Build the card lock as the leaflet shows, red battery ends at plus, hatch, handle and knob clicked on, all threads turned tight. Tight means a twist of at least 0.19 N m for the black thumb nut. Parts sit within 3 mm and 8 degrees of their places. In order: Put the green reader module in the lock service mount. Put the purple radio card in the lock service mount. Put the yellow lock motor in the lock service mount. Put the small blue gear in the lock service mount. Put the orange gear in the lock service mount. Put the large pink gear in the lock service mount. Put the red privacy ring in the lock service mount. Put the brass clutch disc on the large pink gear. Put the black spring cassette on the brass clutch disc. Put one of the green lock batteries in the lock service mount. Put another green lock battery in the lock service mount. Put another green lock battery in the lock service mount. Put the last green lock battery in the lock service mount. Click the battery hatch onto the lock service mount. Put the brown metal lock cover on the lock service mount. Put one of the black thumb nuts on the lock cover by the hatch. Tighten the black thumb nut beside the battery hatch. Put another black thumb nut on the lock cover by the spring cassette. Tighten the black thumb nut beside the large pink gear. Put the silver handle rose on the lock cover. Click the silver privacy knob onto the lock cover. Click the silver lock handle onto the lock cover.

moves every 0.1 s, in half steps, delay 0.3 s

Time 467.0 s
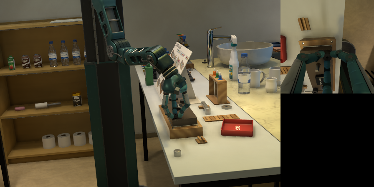C515 R532615595500600502416499554018t500483652i515509651m485509651e478557655

hold
hold
R499500498500504500500t500509496i487492493m513493493
R499500498500502500500t500500499i499500500m501500500
R499496498500488500500t500499500i501500500m499500500
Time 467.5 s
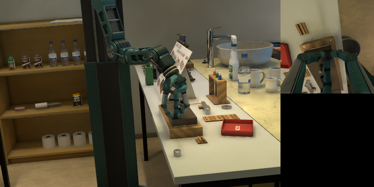C515 R532615594500600501423499563018t500484651i516509652m485508651e478558657

R499494498500466500500t500499500i501500500m499501500
R499496498500434500500t500498500i501501500m499501500
R497498500500406500500t500498500i501501499m499501499
R499500498502388499500t500497500i502501499m498501499
R499500498502382499500
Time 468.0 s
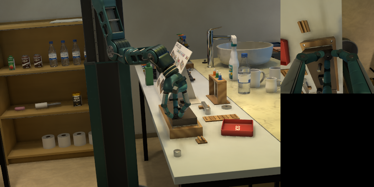C515 R532615594500600501414499551023t500482652i519511653m482510652e478558656

R500500497500382497500
R502500499500382497500t500498500
R502498499502382499500t500497501i501500501m499501501
R500498500500382500500t500501501i500500501
R500498500500382500500t500504501i495497501m502499501
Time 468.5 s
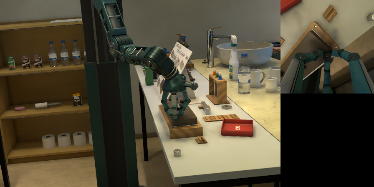C515 R532615594500600501410500457028t500478652i521512652m481511651e481552644

R501500502502386499500t500505500i496498500m503498501
R503502500502410499500t500506500i495497500m504498500
R500506500500442500500t500501500i495497500m504497500
R498504501500484500500t500504498i496498498m504498498
R499502498500522500500t500512494i488493493m514492493
